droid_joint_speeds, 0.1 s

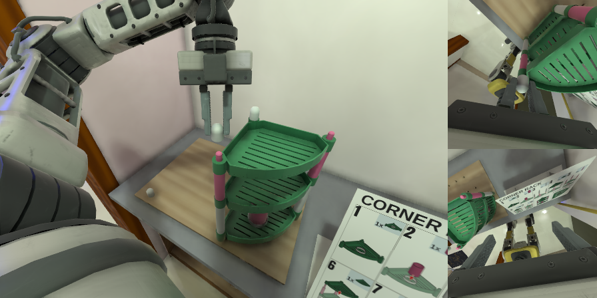R joints 150 22 -120 83 -36 98 -130, 389 -106 507, 0 0 -100, 0 -100 0, 110. L joints 111 67 -85 114 -52 106 -82, 311 244 371, -25 -22 -94, 66 -75 1, 22. Torso joints 467. Base. Head 40 39. Camera 105 55 551, 59 50 -63, 64 -76 0

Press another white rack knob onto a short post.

[0.01, 0.00, 0.00, 0.01, 0.00, 0.00, 0.00, 0.00, 0.00, -0.03, 0.03, 0.23, 0.06, -0.14, 0.22, 1.00, 0.000, 0.000, 0.000, 0.00, 0.00, 0.00]
